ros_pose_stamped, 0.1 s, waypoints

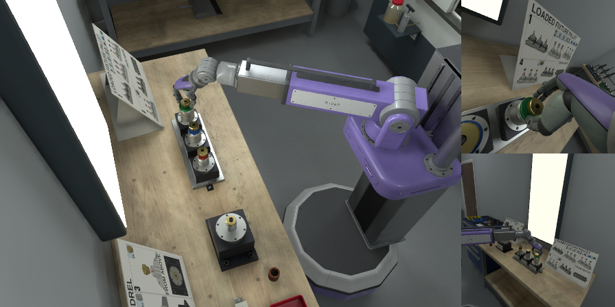R 675 -355 1013, -2 1 -100, 67 -74 -2, 40, tips 16 19 122, 24 74 123, 6 75 123, -8 29 70, -17 31 63. Base. Camera 767 658 2092, -15 -56 -82, -97 26 0
pose: {position: {x: 0.6748, y: -0.3554, z: 1.0131}, orientation: {x: -0.933, y: -0.361, z: 0.007, w: 0.006}}
gripper: {position: 0.0400}
thumb: {thumb_x: 0.0157, thumb_y: 0.0193, thumb_z: 0.1222}
index: {index_x: 0.0239, index_y: 0.0738, index_z: 0.1228}
middle: {middle_x: 0.0064, middle_y: 0.0750, middle_z: 0.1229}
ring: {ring_x: -0.0077, ring_y: 0.0286, ring_z: 0.0699}
little: {little_x: -0.0175, little_y: 0.0305, little_z: 0.0632}
base: {forward: 0.0000, left: 0.0000, turn_left: 0.000}

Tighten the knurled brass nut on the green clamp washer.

pose: {position: {x: 0.6762, y: -0.3552, z: 1.0143}, orientation: {x: -0.801, y: -0.598, z: 0.001, w: 0.001}}
gripper: {position: 0.0394}
thumb: {thumb_x: 0.0157, thumb_y: 0.0191, thumb_z: 0.1222}
index: {index_x: 0.0239, index_y: 0.0740, index_z: 0.1228}
middle: {middle_x: 0.0064, middle_y: 0.0748, middle_z: 0.1228}
ring: {ring_x: -0.0088, ring_y: 0.0307, ring_z: 0.0756}
little: {little_x: -0.0172, little_y: 0.0319, little_z: 0.0671}
base: {forward: -0.0001, left: 0.0006, turn_left: 0.000}
